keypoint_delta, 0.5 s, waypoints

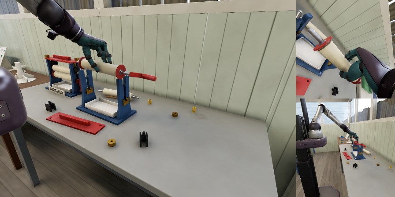R -186 141 641, 36 93 -10, 51 -11 85, 37, tips 15 21 124, 23 72 125, 6 73 125, -10 42 56, -22 41 51. Base. Camera 397, 1 40 92, 100 -2 0

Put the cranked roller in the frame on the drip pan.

R477520593505497508490502483t502529491i498484496m500485495r500500500l500500500 B500500500
